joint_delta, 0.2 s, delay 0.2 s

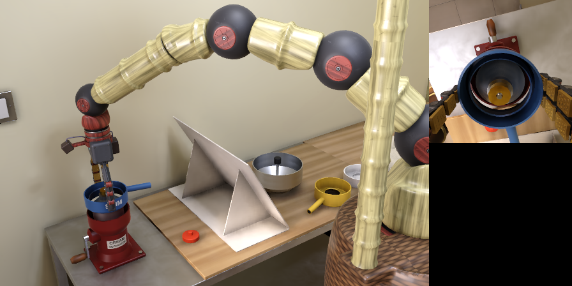R joints -44 51 17 54 0 58 137, 593 535 970, 0 0 -100, 100 -6 0, 114. Torso joints 319. Camera -569 737 1656, 82 -37 -43, -43 -90 -3

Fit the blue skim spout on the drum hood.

R500513508498499478500494
